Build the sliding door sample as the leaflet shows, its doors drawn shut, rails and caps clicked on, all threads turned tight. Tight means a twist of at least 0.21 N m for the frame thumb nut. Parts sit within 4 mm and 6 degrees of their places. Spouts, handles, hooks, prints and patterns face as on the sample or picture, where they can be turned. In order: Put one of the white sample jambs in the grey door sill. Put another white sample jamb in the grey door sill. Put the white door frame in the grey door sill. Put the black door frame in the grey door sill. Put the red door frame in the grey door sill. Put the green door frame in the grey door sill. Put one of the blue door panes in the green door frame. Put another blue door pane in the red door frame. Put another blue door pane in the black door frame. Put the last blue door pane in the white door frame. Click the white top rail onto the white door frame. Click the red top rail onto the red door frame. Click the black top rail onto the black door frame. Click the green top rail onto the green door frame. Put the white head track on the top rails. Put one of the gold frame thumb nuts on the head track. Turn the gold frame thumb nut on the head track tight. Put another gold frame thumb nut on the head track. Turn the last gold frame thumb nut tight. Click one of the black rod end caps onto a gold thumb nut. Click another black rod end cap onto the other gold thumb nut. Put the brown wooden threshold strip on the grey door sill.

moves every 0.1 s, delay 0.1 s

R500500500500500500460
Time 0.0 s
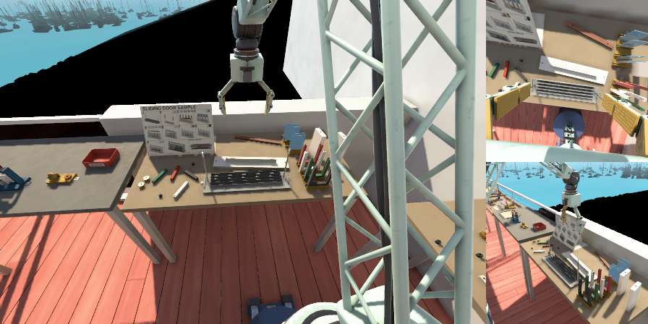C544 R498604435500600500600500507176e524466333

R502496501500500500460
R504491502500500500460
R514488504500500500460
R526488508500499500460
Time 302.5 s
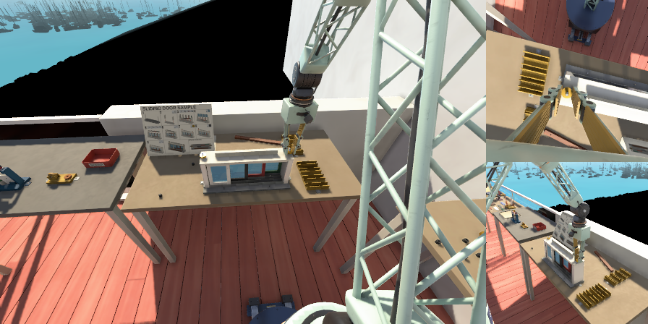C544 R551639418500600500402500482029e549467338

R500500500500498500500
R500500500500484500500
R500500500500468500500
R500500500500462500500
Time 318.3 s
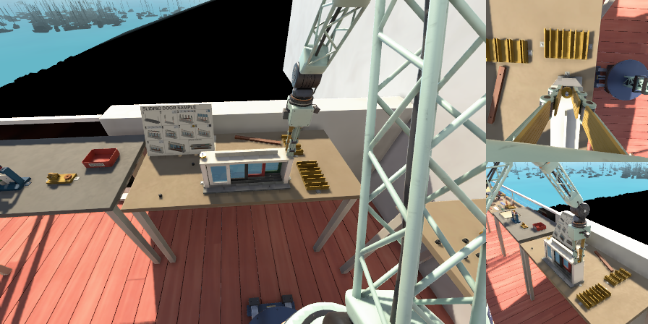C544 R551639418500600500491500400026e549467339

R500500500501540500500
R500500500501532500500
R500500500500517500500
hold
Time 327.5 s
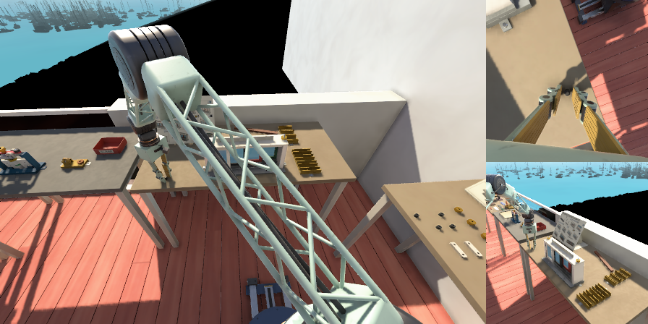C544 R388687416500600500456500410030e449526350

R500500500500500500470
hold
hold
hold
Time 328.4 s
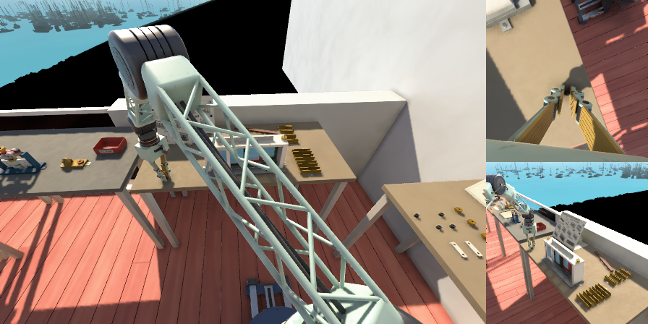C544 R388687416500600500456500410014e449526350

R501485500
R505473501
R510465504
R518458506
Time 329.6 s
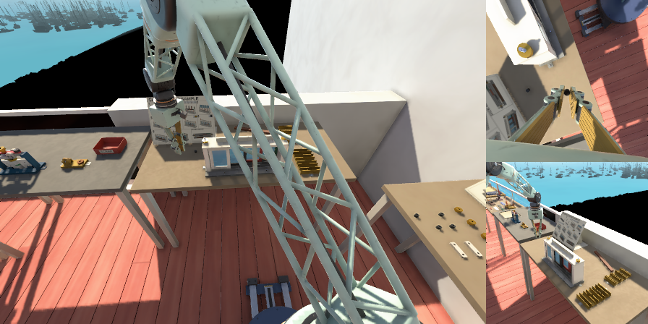C544 R417643426499600500456500410014e474496345

R541469514
R541470514
R541472514
R538478513
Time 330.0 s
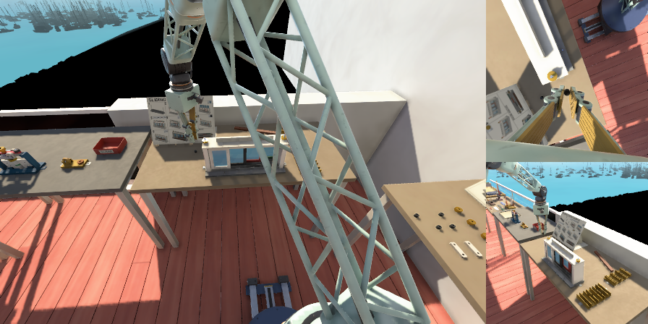C544 R435630432499600500456500410014e486487344

R533486512
R522499508
R512508504
R504511502
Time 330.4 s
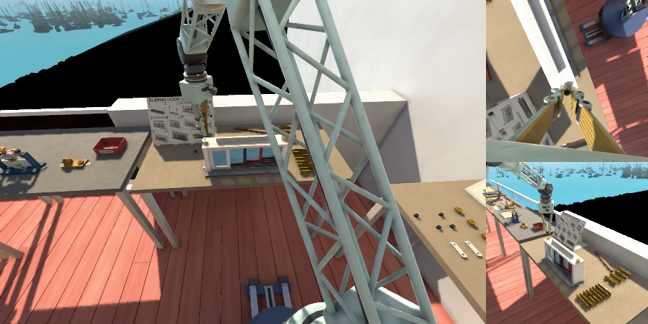C544 R448625437499600499456499410014e495483345

R501507500
R500503500
hold
hold
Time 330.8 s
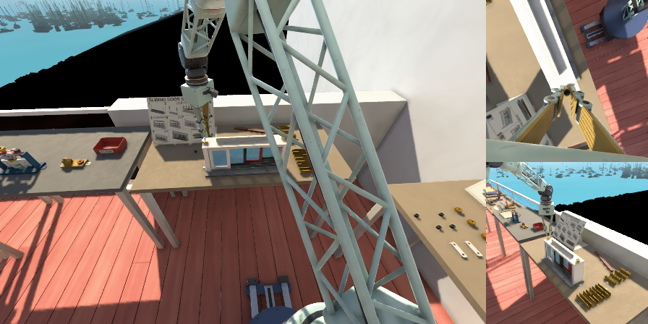C544 R449628437500600500456500410014e495485346

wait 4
R496502502
R493505504
R493508504
R495508502
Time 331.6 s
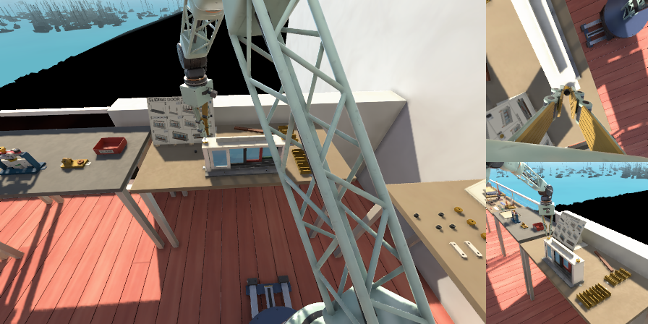C544 R447629438500600500456500410014e494486347

R497507501
R499507501
R500508500
R500509500
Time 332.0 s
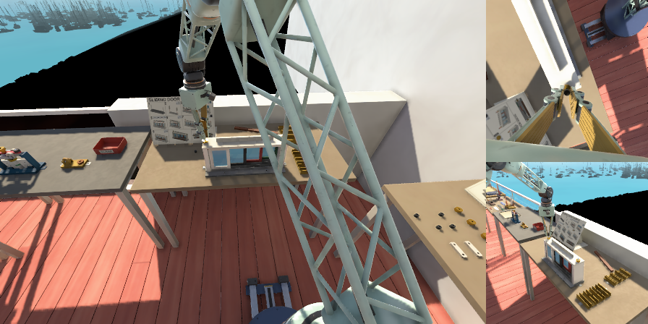C544 R446632439500600500456500410014e492488348

R500510500
R500509500
R500511500
R499514500
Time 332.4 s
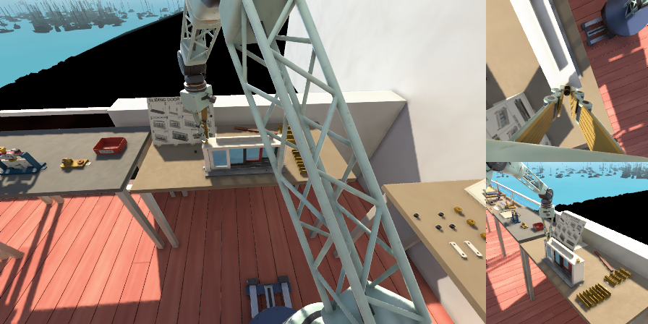C544 R445635439500600500456500410014e492489349

R499515500
hold
hold
hold
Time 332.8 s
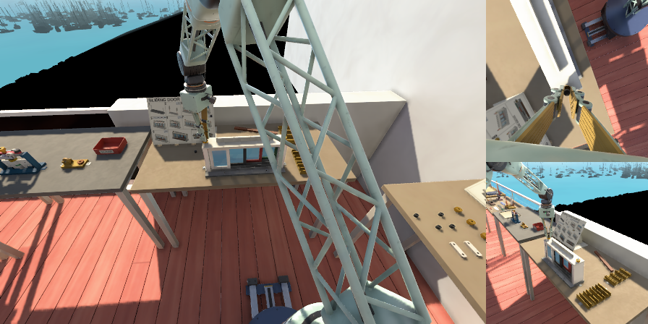C544 R445635439500600500456500410014e492489350

R500509500
R500505500
R500501500
R500499500
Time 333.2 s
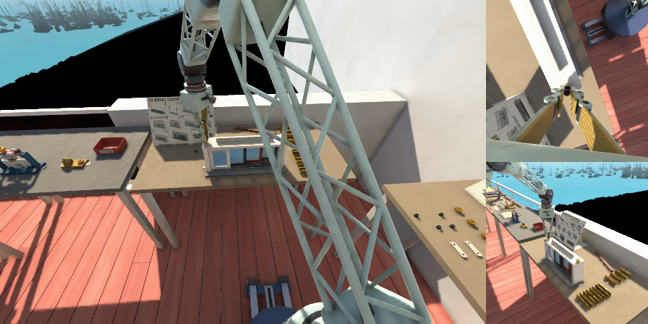C544 R446635439500600500456500410014e492489349

R500498500
hold
hold
R500498500500500500513
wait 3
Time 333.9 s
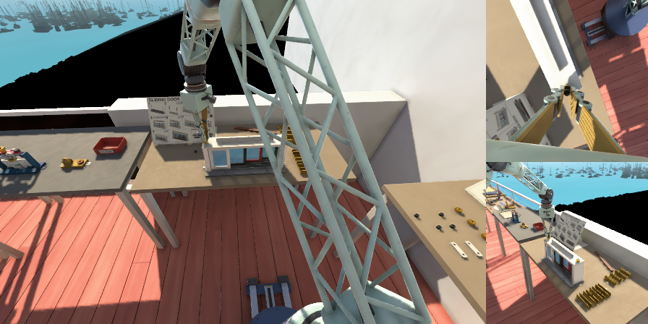C544 R446635439500600500456500410018e492489349

hold
hold
hold
hold
R500494499
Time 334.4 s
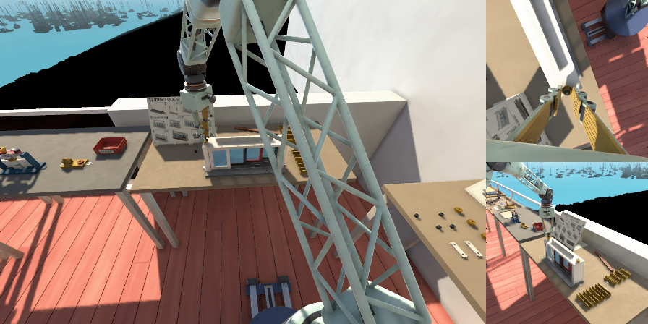C544 R446634439500600500456500410027e492489349

R499486500500500500503
R496480504
R492481510
R485494519
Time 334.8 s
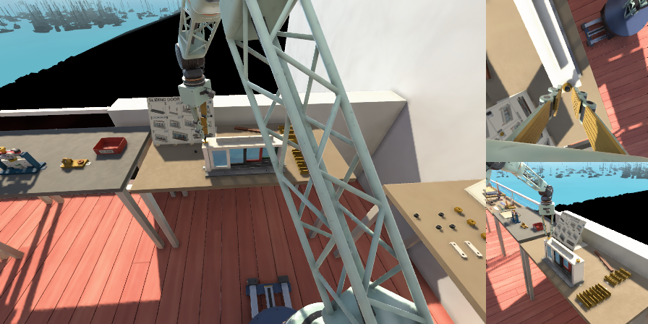C544 R444628440500600500456500410030e492487348

R479508528
R474522534
R473529535
R474534534
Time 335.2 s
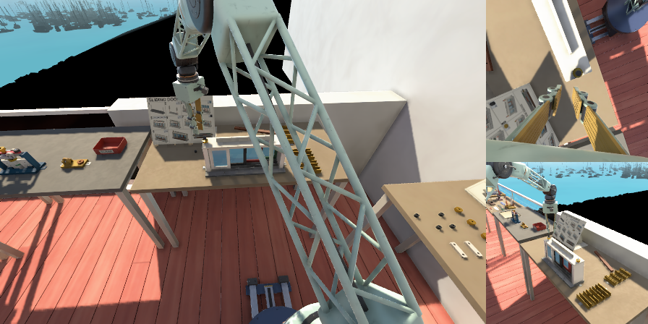C544 R435632452501600499456499410030e487499356

R476537532
R478540530
R479544528
R482547523
